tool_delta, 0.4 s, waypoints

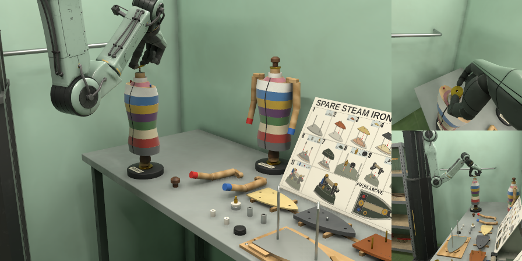R -188 241 1609, -36 92 17, 38 -2 93, 17, tips 23 31 129, 24 80 131, 8 53 82, -14 49 73. Base. Camera 598, -1 27 96, 100 2 0

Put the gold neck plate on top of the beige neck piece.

R497500506500500500497t500501499i500497499m500500500r500500500 B500500500
